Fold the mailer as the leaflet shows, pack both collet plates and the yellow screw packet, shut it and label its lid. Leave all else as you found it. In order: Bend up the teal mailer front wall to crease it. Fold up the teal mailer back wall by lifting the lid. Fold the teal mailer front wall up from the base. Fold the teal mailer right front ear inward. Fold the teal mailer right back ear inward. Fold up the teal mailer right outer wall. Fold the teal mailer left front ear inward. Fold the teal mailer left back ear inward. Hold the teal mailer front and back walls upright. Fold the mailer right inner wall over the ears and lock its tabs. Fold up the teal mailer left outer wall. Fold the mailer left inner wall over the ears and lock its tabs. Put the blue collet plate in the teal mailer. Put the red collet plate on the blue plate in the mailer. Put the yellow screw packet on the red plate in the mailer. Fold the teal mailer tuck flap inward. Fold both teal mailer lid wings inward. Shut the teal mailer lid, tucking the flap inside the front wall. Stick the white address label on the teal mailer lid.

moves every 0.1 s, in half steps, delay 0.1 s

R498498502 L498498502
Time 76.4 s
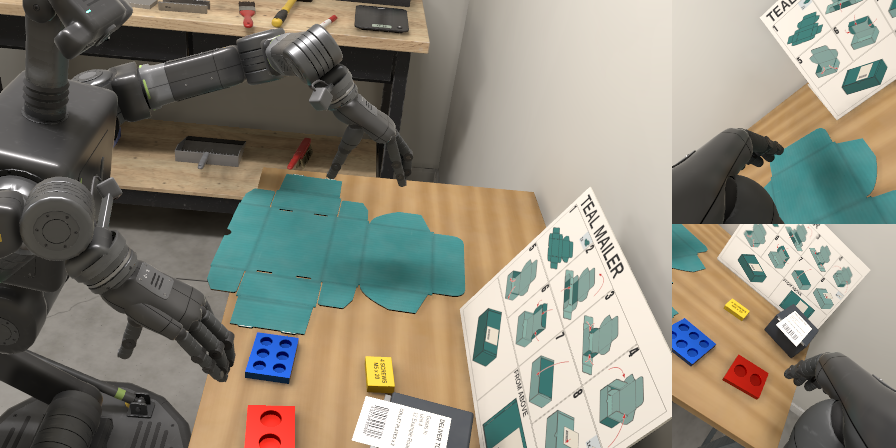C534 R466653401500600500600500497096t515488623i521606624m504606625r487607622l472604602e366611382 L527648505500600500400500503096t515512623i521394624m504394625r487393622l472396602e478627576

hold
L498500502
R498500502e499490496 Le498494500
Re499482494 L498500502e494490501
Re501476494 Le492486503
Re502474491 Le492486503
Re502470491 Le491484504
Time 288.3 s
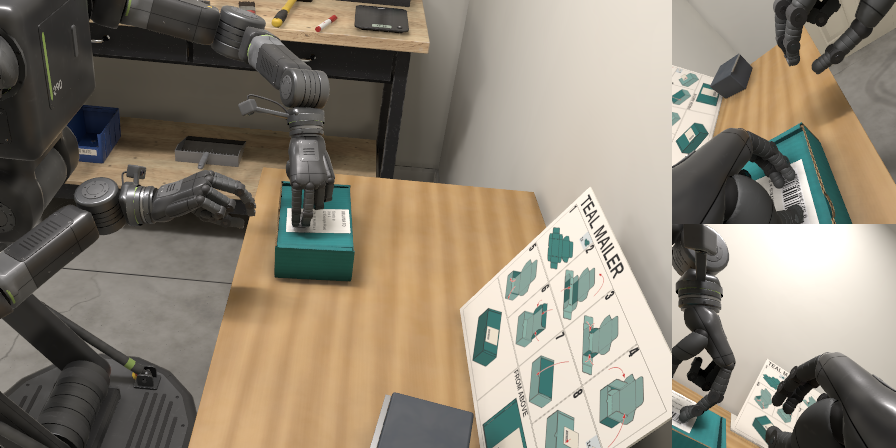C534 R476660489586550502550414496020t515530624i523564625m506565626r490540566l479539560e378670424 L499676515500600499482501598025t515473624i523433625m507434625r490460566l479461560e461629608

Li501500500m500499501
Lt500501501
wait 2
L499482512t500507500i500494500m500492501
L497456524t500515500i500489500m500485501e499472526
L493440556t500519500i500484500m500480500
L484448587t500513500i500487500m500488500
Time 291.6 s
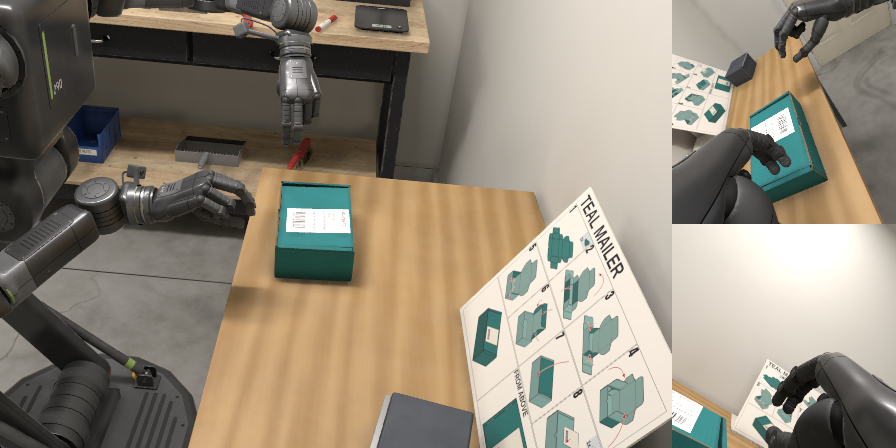C534 R476661489586550502551414496020t515530624i523564625m506565626r490540566l479539560e378670424 L491658560499600500482500598061t515491625i524416625m506415625r490460566l479461560e441617643

done
